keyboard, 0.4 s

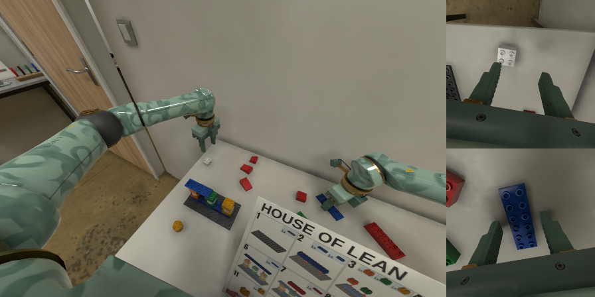R 389 520 232, 1 100 0, 93 -1 36, 52. L -64 449 460, 1 100 1, 63 -1 78, 52. Base. Camera 1301, 0 71 70, 100 0 0

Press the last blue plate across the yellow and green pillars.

R> a1 f6
